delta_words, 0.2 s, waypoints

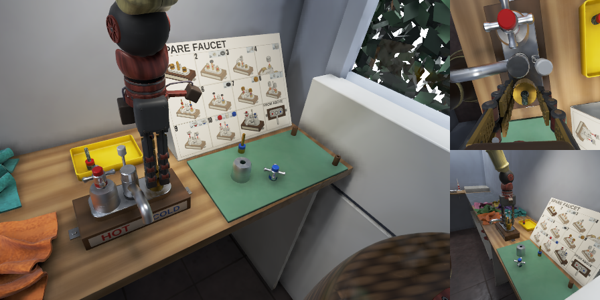R -112 386 406, 0 100 0, -41 0 91, 39. Camera 1350, 5 62 78, 100 -9 0

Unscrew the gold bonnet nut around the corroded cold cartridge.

R away 1 ccw 29 close 9
